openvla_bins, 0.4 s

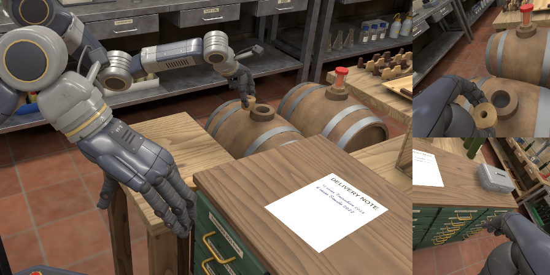R -82 95 573, -4 84 54, 98 14 -16, 96, tips 15 -12 123, 21 106 124, 4 106 125, -13 107 122, -28 104 102. L 128 -118 1309, 27 86 43, -28 50 -82, 36, tips 15 -19 124, 24 -70 126, 7 -69 125, -10 -42 56, -22 -42 51. Base. Camera 714, 3 -84 -54

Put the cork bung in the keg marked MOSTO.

128 128 128 128 128 128 255 128 128 128 128 128 128 128 128 128 128 128 128 128 128 128 141 126 134 128 128 128 55 128 128 128 128 128 128 128 128 128 128 128 128 128 128 128 128 128 128
